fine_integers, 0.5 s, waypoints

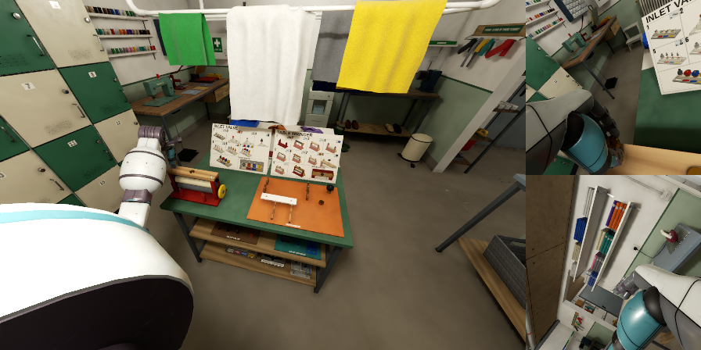R 396 -562 411, 91 39 15, 39 -92 3, 119, tips 21 -14 152, 30 130 154, 6 130 155. L 464 928 190, -2 1 -100, -52 -85 0, 17, tips 23 -41 152, 30 -79 154, 5 -78 154. Base. Head 37 39. Camera 133 52 749, 62 47 -63, 61 -79 0
39594,-56176,41106,-18409,-4108,-21530,11900,2134,-1356,15192,2994,12956,15361,577,13025,15452,46433,92803,19000,-30212,8511,380,1718,2254,-4078,15233,3032,-7912,15414,529,-7759,15361,0,0,0,6534,6787

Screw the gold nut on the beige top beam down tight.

39636,-56186,41091,-18412,-4097,-21536,11900,2125,-1353,15192,2996,12954,15362,572,13023,15453,46226,92786,19202,-22016,22470,132,267,2172,-5487,14844,2965,-6728,15113,639,-7162,15161,-5,-9,2,6512,6789
